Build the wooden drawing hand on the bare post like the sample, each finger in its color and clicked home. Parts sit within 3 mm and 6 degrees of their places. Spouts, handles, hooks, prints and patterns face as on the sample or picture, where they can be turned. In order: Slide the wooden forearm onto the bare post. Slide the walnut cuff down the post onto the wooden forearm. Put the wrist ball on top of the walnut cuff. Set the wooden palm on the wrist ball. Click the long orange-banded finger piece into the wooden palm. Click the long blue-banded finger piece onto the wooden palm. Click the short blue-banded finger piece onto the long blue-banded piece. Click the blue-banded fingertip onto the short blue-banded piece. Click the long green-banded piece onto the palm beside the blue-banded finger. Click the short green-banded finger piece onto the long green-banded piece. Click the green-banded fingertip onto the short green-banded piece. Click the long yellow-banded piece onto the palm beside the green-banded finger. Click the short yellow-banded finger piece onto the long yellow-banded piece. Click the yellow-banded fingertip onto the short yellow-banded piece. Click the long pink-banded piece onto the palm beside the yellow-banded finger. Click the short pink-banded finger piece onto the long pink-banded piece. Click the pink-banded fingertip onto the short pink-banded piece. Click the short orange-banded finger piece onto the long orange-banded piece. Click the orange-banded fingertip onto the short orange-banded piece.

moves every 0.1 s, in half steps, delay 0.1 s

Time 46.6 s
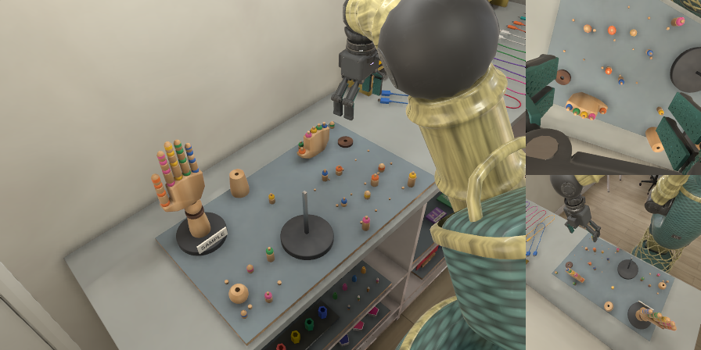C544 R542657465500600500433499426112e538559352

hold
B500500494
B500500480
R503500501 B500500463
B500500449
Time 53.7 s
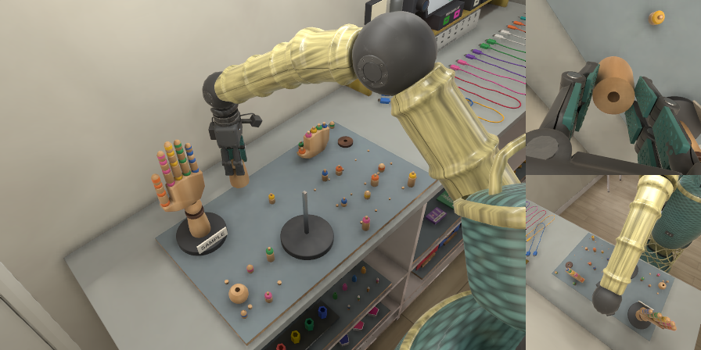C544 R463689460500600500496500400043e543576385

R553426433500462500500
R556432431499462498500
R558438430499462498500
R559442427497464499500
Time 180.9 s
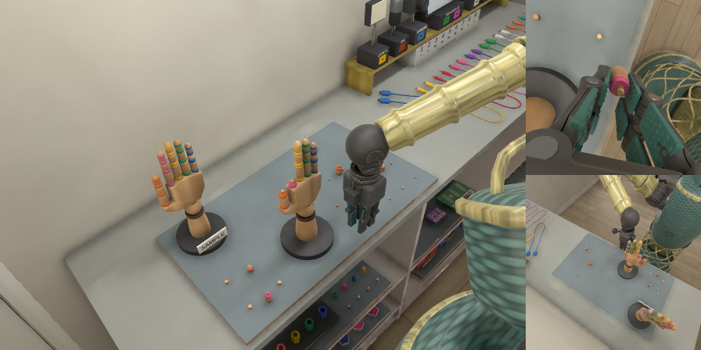C544 R535697409500600501564501423018e645600426

R431418460
R425422466
R421424470
R418426477e431464483
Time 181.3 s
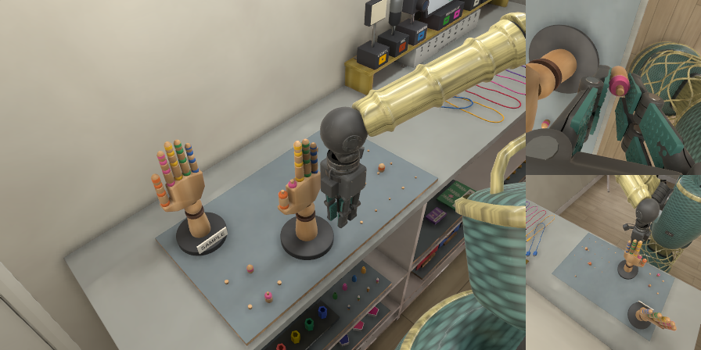C544 R520680401501600501564500423018e631587420

R415426483
R415428491
R416430500
R427436523
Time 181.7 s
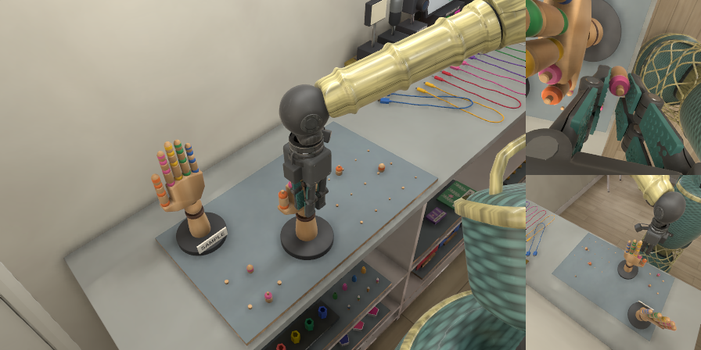C544 R502663398501600500564500423018e615580416

R445446545e464500506
R479470550
R504492542
R509500523
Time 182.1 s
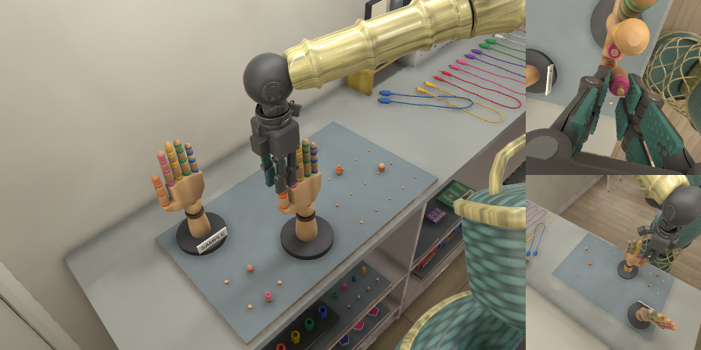C544 R493654407501600500564499423018e612581417

R504502507
hold
hold
R504504502
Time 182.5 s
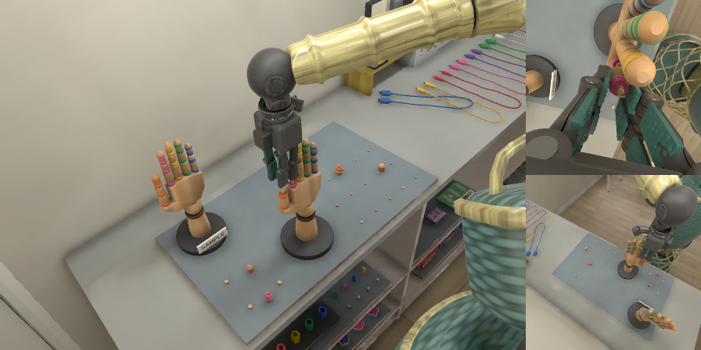C544 R494654408500600500564500423018e612582418

R507510503
R505512504
R501512502
R499514498
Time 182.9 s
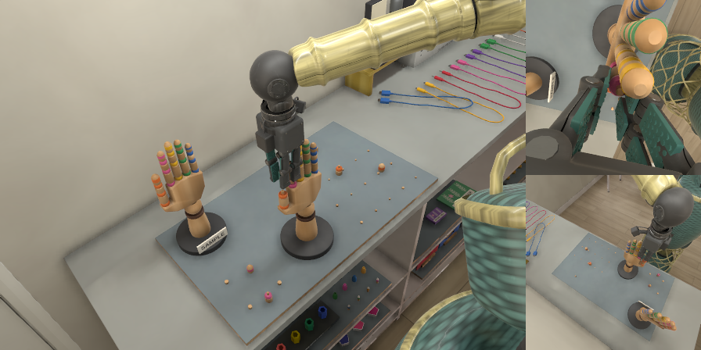C544 R495656409500600500564500423018e613582418

R499514498
R499516498
R499518498
R499520498
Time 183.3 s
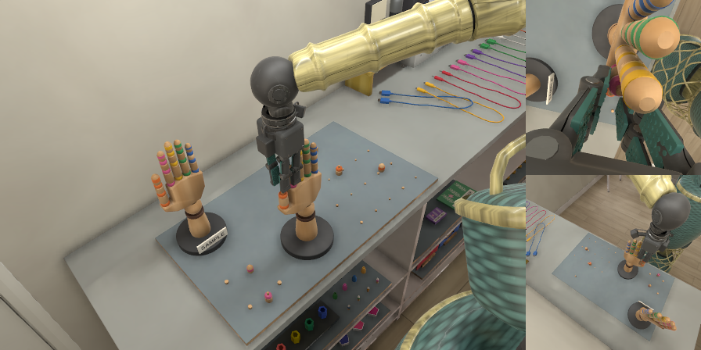C544 R495659409500600500564500423018e612582419

R499530498498498501500
R500530500
hold
hold
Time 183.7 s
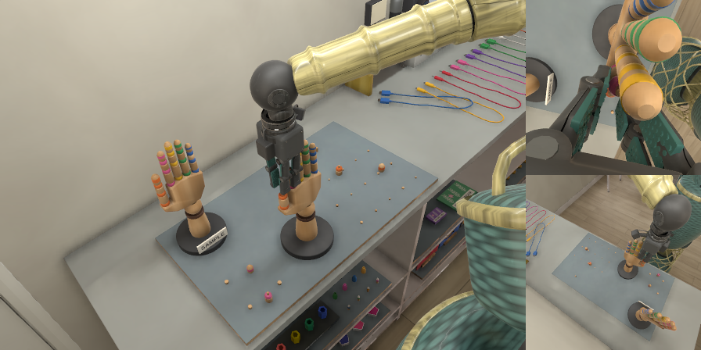C544 R495660408501600502565501424018e612582418

R502514503
R503502505497500502518
R503500505e508508509
Re502506508
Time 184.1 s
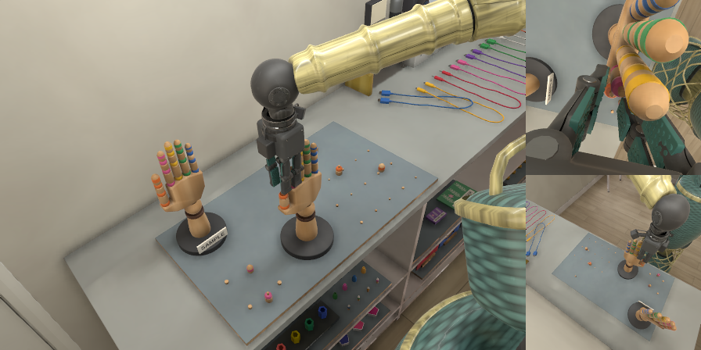C544 R495660409500600500565500424037e613583419

R499498498
hold
hold
hold
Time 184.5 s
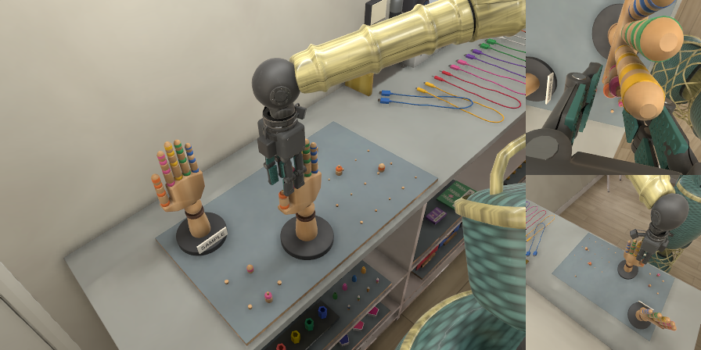C544 R495660409500600500565500424037e613583419

R500482500
R495468496500502500500
R475488478500506500500
R452524459499510498500e443488490
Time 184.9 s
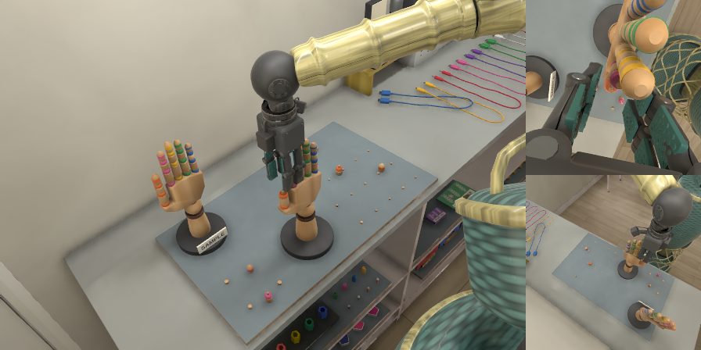C544 R493656407499600500563500422036e611581417

R440554447501514497500e424490490
R441568445500516500500
R447572443501516502500
R451576443501514502500
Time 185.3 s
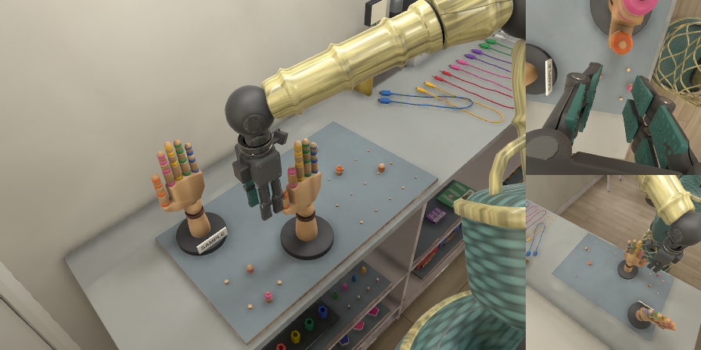C544 R481669396500600500554500416037e594579414

R458582441500514500500e422500486
R463586443498516501500e425504487
R473588444499516503500e429502482
R483588445501514502500e434502479
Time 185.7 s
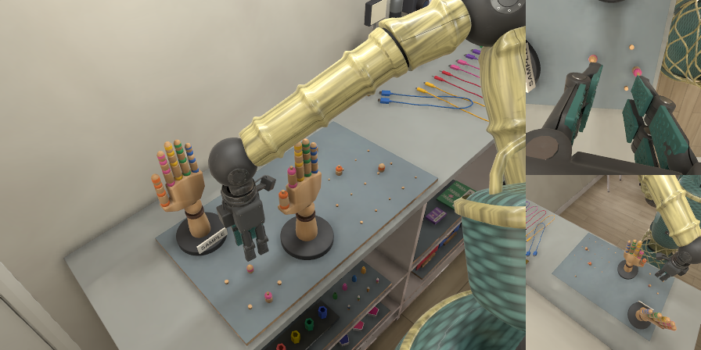C544 R473688383501600500544500410037e577578410

R500588449500514500500e444502480
R513584455498514501500e455500480
R519560470499510503500e473498486
R516536481501506502500
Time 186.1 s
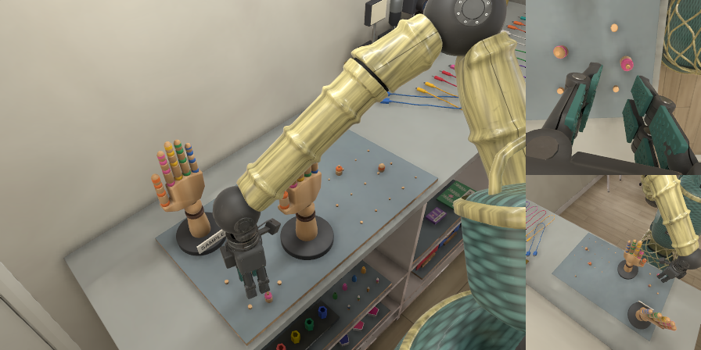C544 R474705374500600500536500407037e567578406

R511516491500504500500
R505506497
hold
hold
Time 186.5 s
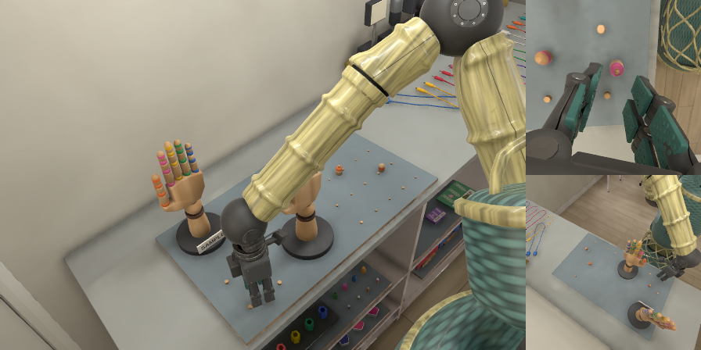C544 R476707373500600500534500406037e566578405

R498516501
R498534501
R500538500
R500532500
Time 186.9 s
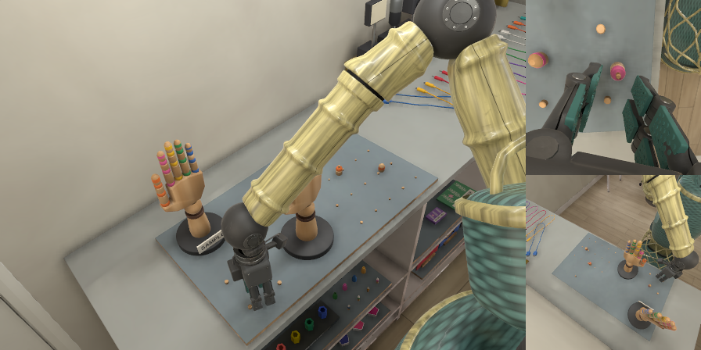C544 R476713373501600500534500406036e562579405

R501518502
hold
hold
R499500498500500500464
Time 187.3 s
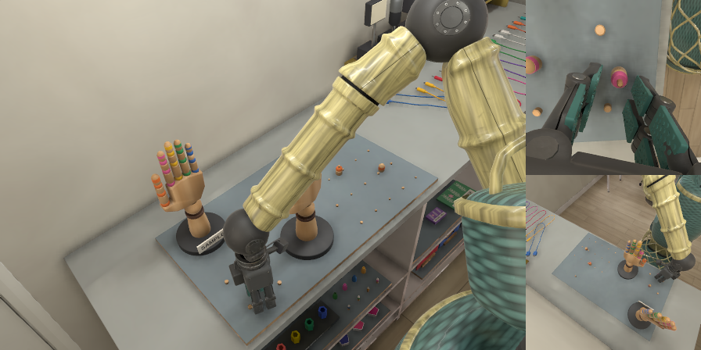C544 R476715373500600500534500406037e561580405

R499500498
R500498500
hold
hold
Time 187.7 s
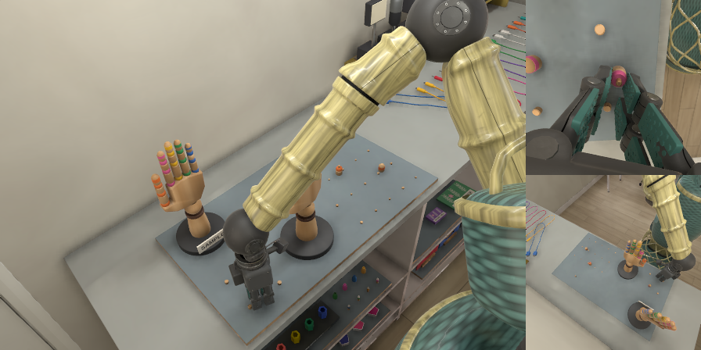C544 R476715373500600500534500406016e561580405

hold
R499482498e514498503
R500462500e526494505
R503438505500496500500e544488506
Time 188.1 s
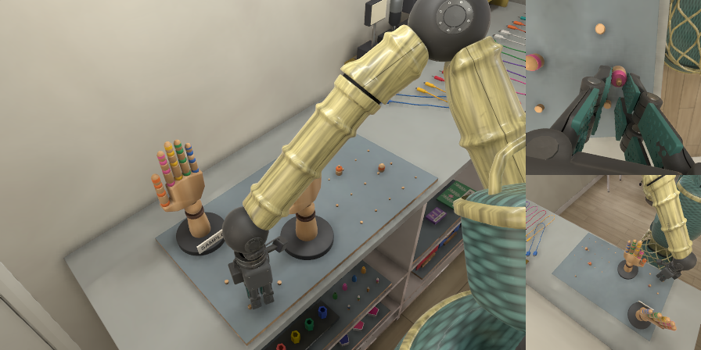C544 R476711373500600500534500406016e564579406

R506420510500490500500e557486510
R511408519500488500500e567486514
R516406530500488500500e572490515
R518406538499486498500e573494517
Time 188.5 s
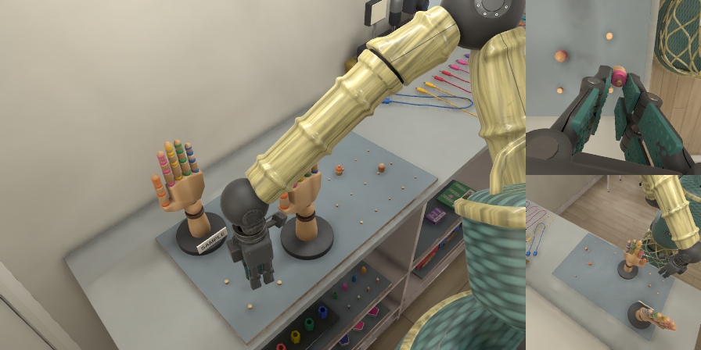C544 R478692377499600500542500409016e578576408

R522408540499486498500e572498515
R524410544500488500500e569500514
R524412548500488500500e567502514
R527414552500486500500e561504512
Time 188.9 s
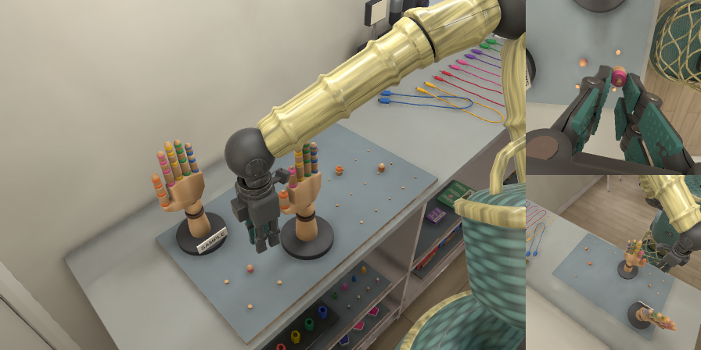C544 R483672387499600500550500414016e594576412

R528418553501486497500e558506512
R529420555501488497500e553508510
R529420555500488500500e552508508
R529424555500488500500e546508507
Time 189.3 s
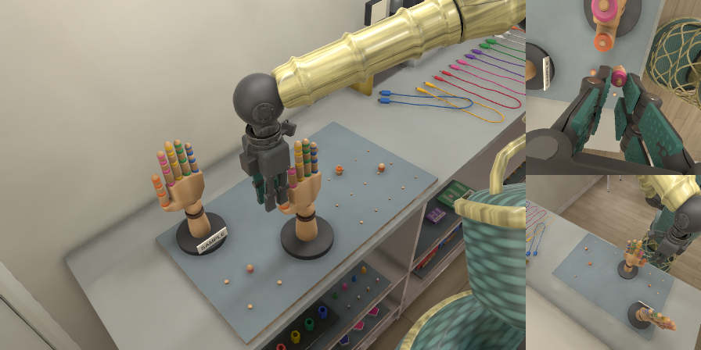C544 R489654399500600499559500419016e607578414

R527432552502488499500e538508505
R520454541502492499500e526506505
R514476527502494499500
R506492513
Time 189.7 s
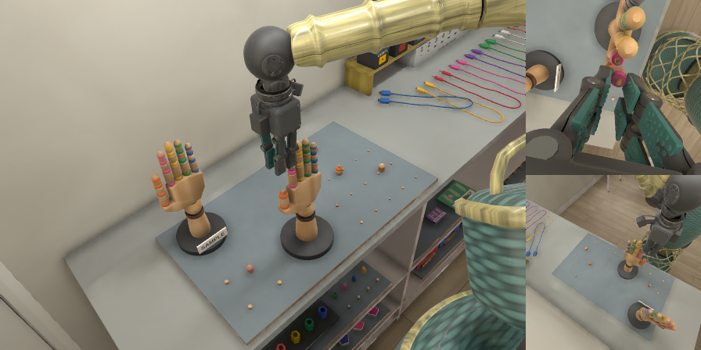C544 R494643408500600500564500423016e614580416

R500498504
hold
hold
R503506501
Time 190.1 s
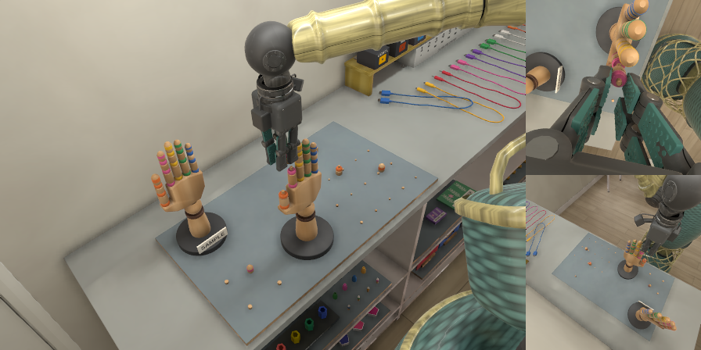C544 R494643409500600500564500424016e614580416

R505510504
R504512502
R500512500
R499514498
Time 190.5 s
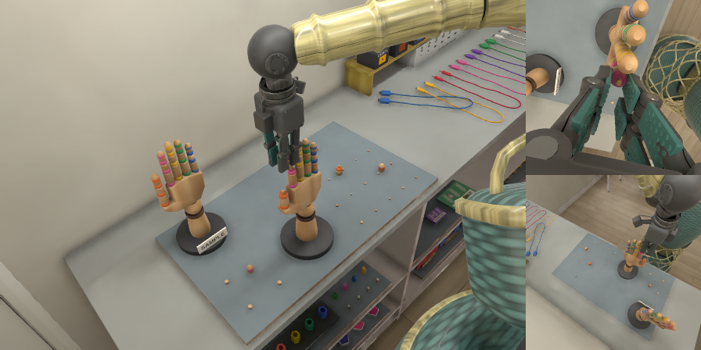C544 R495645409500600500564500424016e614580416

R499514498
R499516498
R498518497
R496520498
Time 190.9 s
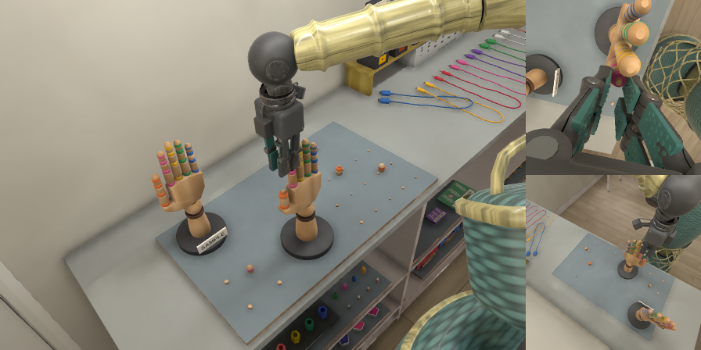C544 R495649409500600500564500424016e614581417

R497520499
hold
hold
hold
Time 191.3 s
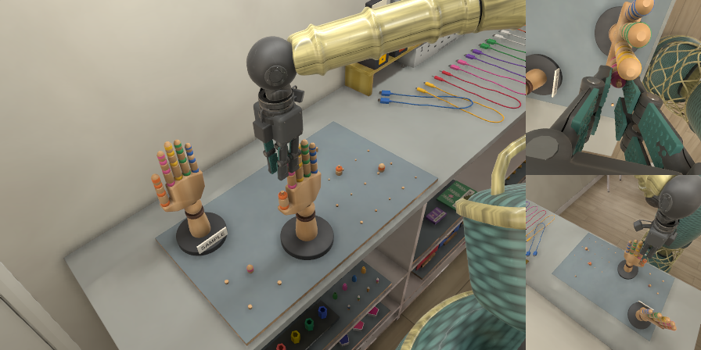C544 R495649408500600501565501424016e613580416

R502508503
R506500506497500499520
R505498504
hold
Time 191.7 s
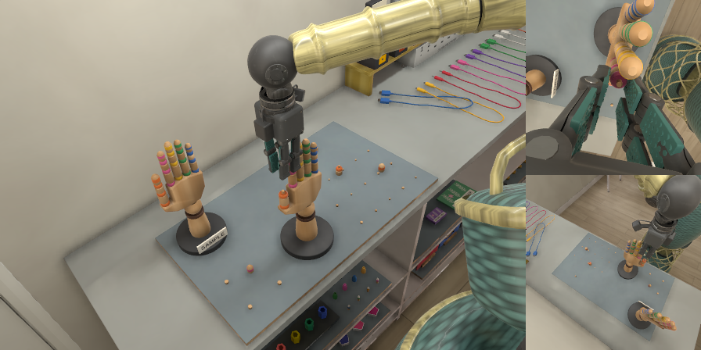C544 R495649409501600500565500424036e614581417

hold
hold
hold
R500480500e503502501
R495464499500502500500
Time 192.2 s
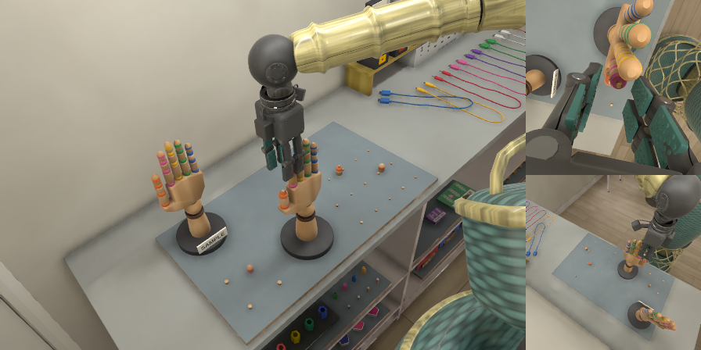C544 R495649409501600500565500424037e614581417

R476480491501514502500
R455508480500526500500
R445532475500532500500
R444548478500534500500
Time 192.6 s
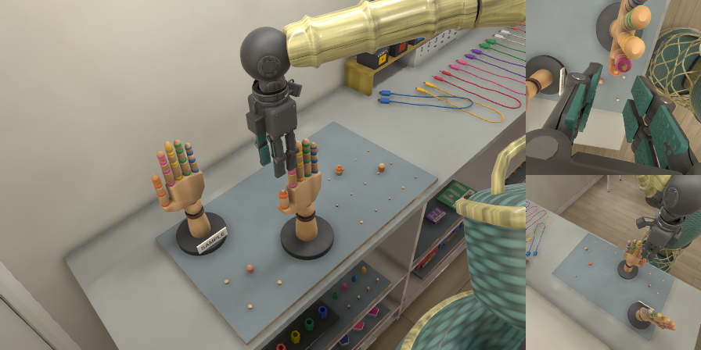C544 R489646406500600500554500416036e606577413

R450556479500534500500e439490488
R453562480500536500500e442492488
R456566482501536502500e444492485
R461566482501534502500e446494484
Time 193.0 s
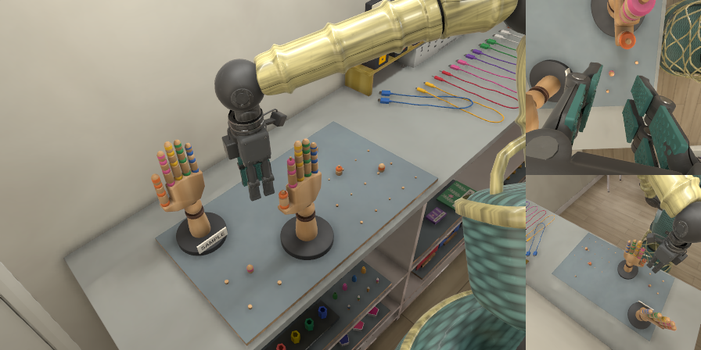C544 R478659402501600500530500405036e592575409

R467568485501534502500e446496484
R468572486500536500500e446496484
R472574489500536500500e446498484
R475574489501536502500e449500484
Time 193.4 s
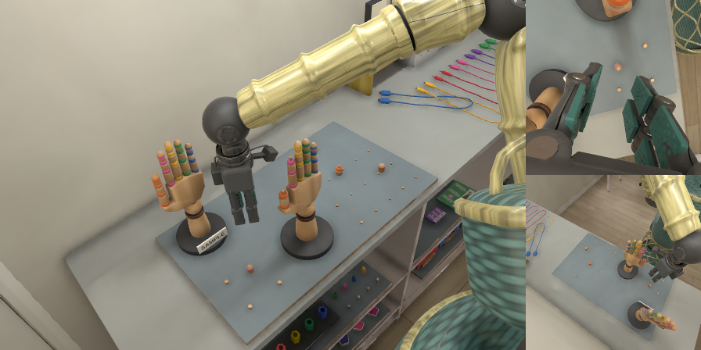C544 R471674399501600500503500400036e580574406

R480574491501536502500
R483576491500534500500
R486578492500534500500
R490578495501534502500
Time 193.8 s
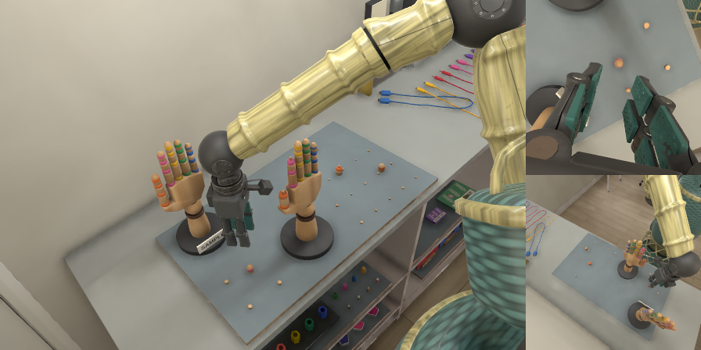C544 R466691397501600500477500403036e568575402

R493574497501534502500e454508486
R496566498500532500500e457510491
R497552499500522500500e467508492
R500532500501514502500
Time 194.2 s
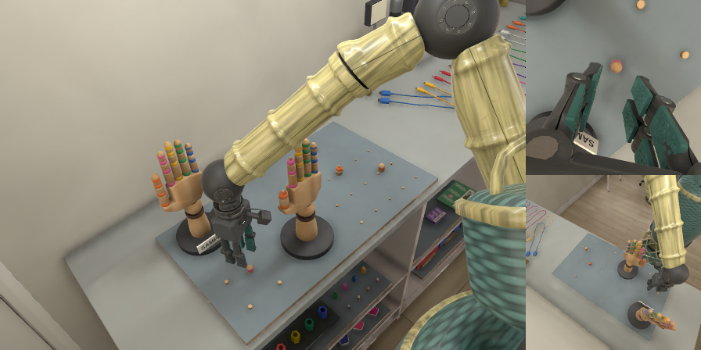C544 R465707397501600500454500411036e559576399

R500514500
R500502500500502500500
hold
hold
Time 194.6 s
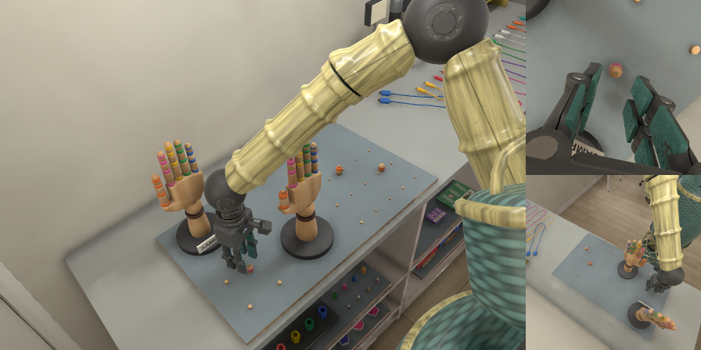C544 R465710396500600500450500413036e558577399

R501514502
R500528504
R499534503
R500528500
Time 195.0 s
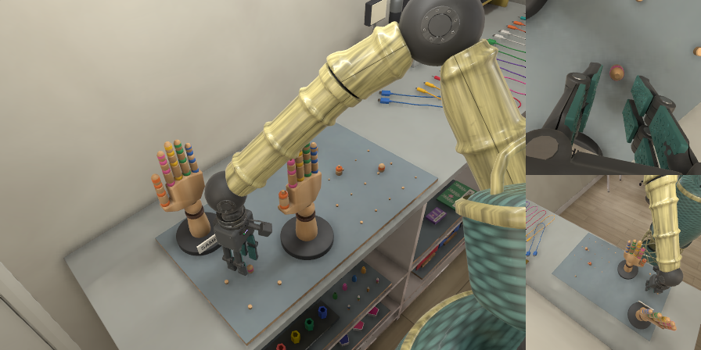C544 R465714397500600500450500413036e555578399

R501516497
hold
hold
R500498500500500500464
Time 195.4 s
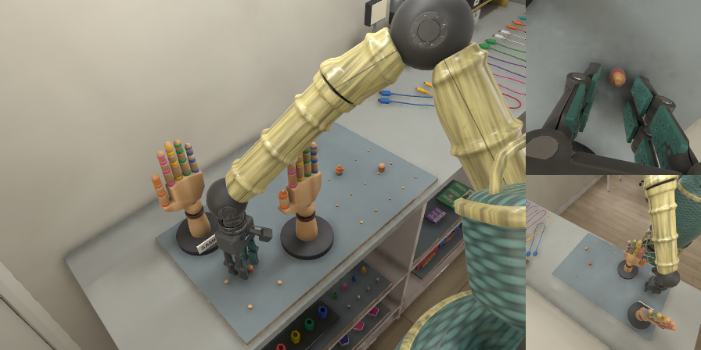C544 R465717397500600500450500413036e554579399

hold
R500498500
hold
hold
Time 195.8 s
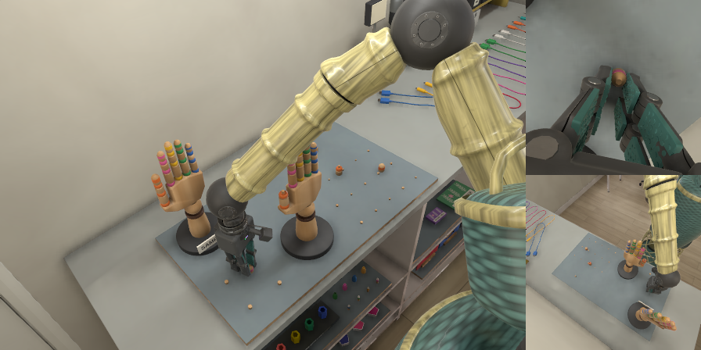C544 R465716397500600500450500413016e554579399

hold
R500482500
R500462500500498500500
R500442500500488500500e536488506
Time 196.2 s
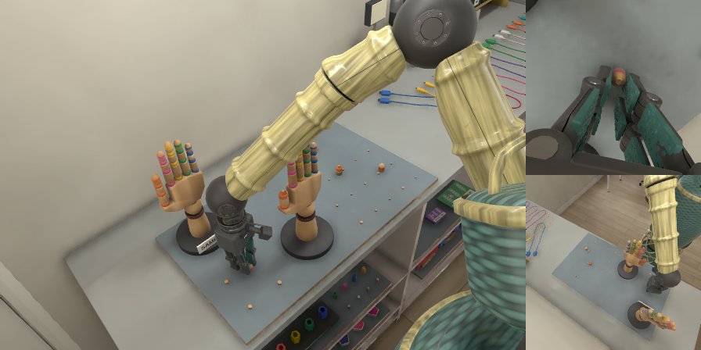C544 R465712397500600500451500413015e556577399

R503432501500476500500e547490516
R504422502500468500500e553490517
R505416501500466500500e554492516
R509416504500466500500e554494516
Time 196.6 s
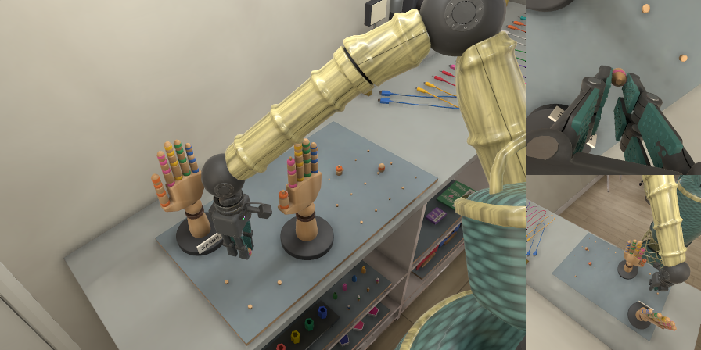C544 R466696397500600500470500404015e567575402

R512416504499464498500e554494516
R516416507499464498500e553496517
R518416506500464500500e553498517
R521418508500464500500
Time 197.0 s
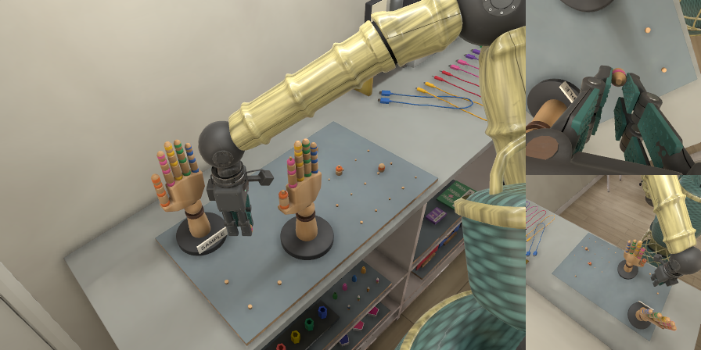C544 R469677399500600500497500400015e579574406

R525420511499466498500
R528420511499466498500
R531422512500464500500e554506516
R537424515500464500500e555508518
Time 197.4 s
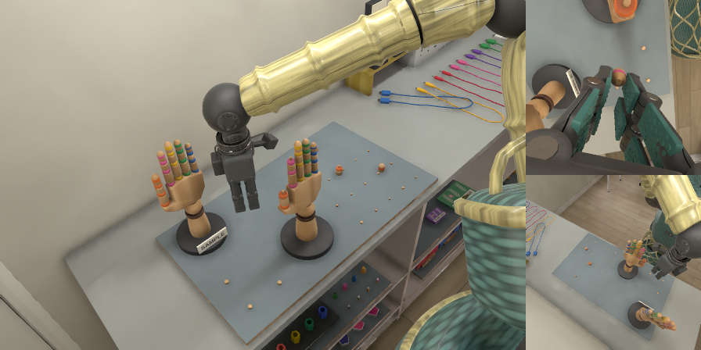C544 R475660401500600500524500403015e591574408

R541428517500466500500e554508516
R545430517499466498500e556508515
R551436518499466498500e556512515
R555444521500466500500e559514516
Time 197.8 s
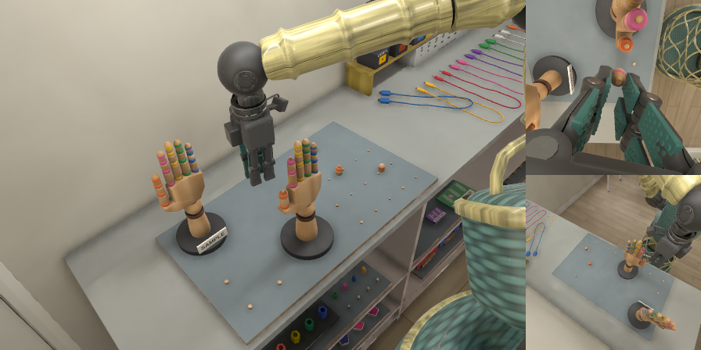C544 R485644405500600500549500413015e604576412

R553454522500468500500e554514516
R540472516499476498500e541512513
R527490510501486497500e524510509
R512500504
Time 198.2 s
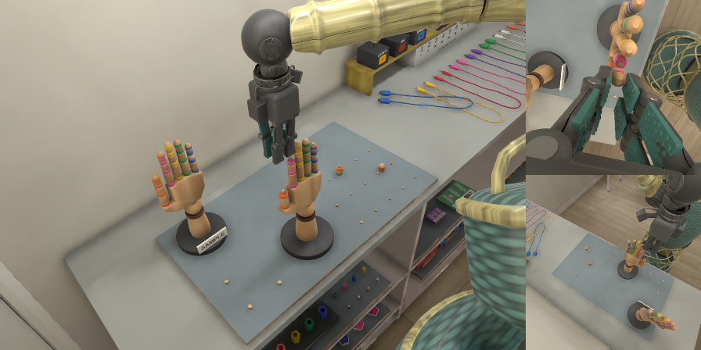C544 R494638409500600500564500423015e614579415

R503500501500498500500
hold
hold
R500506500
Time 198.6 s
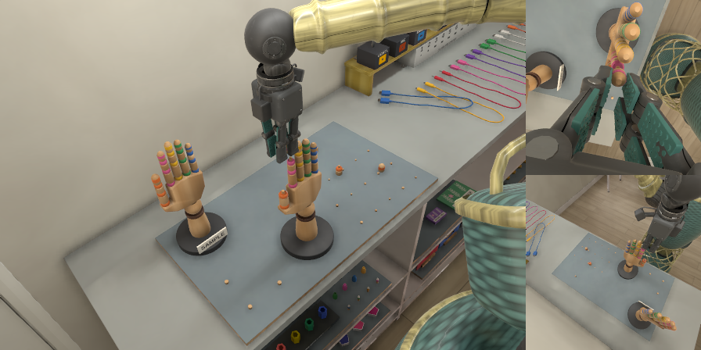C544 R495638409500600500564500424015e614579415

R503510501
R501512502
R500512500
R499512498
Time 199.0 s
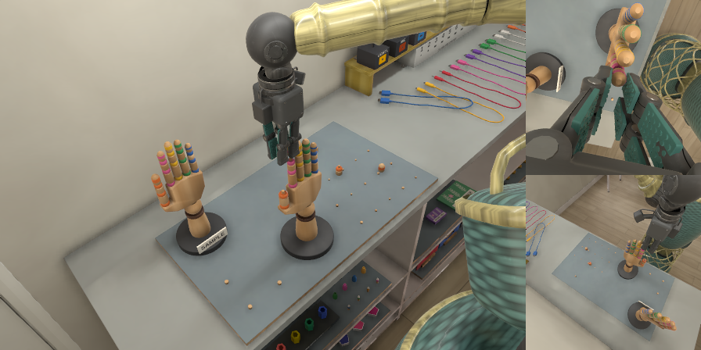C544 R495640409500600500564500423015e615580416

R499514498
R498516497
R496518498
R496522498
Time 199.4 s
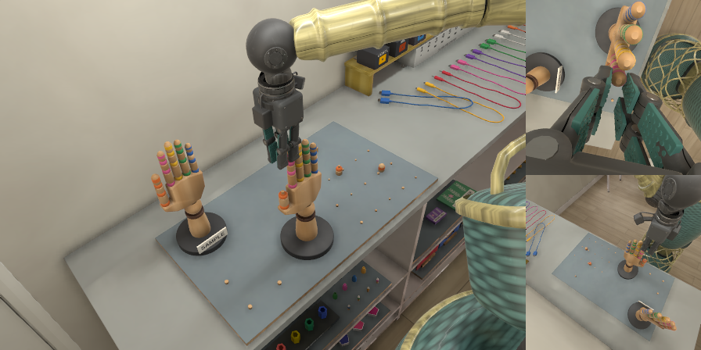C544 R495643409500600500564500423015e614580416

R497522499
R500516500
hold
hold
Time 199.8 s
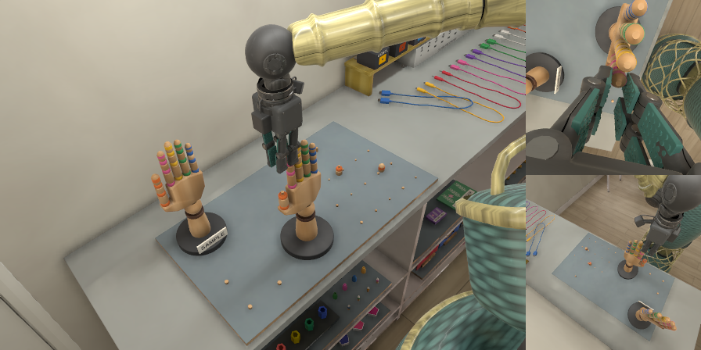C544 R494644408500600500564500423015e613580416

hold
R502504503
R506500506500500500521
hold
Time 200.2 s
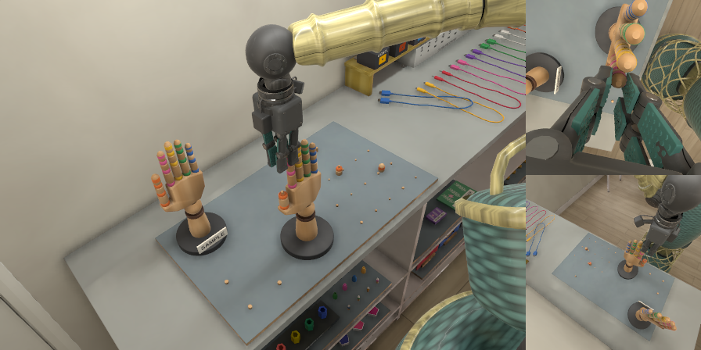C544 R495644409500600500564500423017e614580416

hold
hold
R500498500
R500498500
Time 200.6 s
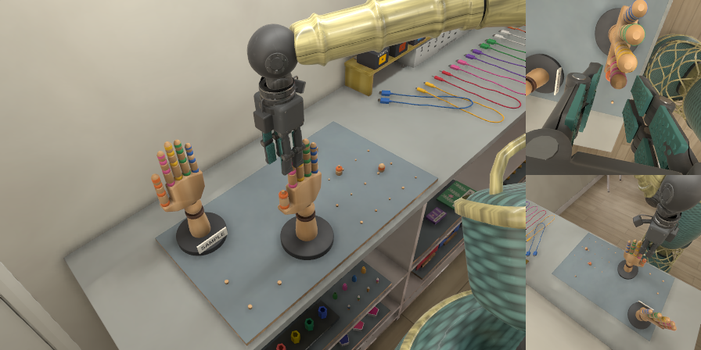C544 R495644409500600500564500423036e614580416

hold
hold
R499480498
R498460504e498496497
R486448523
